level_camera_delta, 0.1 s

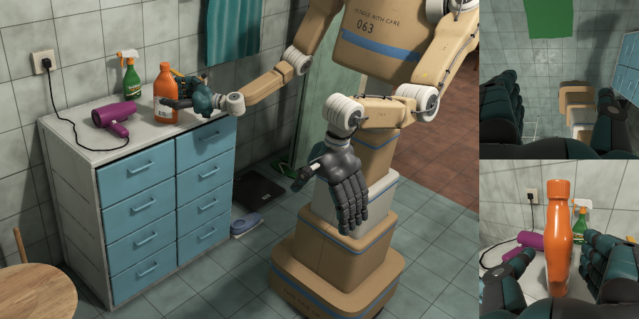R -209 848 1707, -92 10 38, 38 0 93, 95, tips 0 -63 180, 43 57 183, 14 57 183, -14 57 183, -43 57 183. L 271 767 970, 0 100 0, -70 0 71, 156, tips 0 97 180, 43 -93 183, 14 -93 183, -14 -93 183, -43 -93 183. Camera 1792, 3 55 83, 100 -6 0

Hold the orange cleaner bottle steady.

R481503507500500499491t500505500i500495500m500495500r500495500l500495500 L500500500500500500500
